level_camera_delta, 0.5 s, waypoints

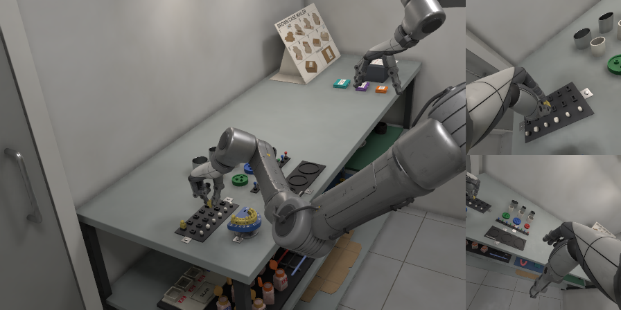R 359 535 1306, 0 100 0, -72 0 70, 104, tips 9 -10 133, 25 112 135, 7 113 135, -11 113 131. L -127 786 1172, -1 100 0, 89 1 -46, 1, tips 16 -38 135, 17 -63 136, 7 -47 72, -11 -44 63. Base. Camera 843, -4 48 88, 100 8 0

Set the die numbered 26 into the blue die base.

R500500500500500500500 L520468491500459500499t501490497i501510497m500499498r500500499 B500500500
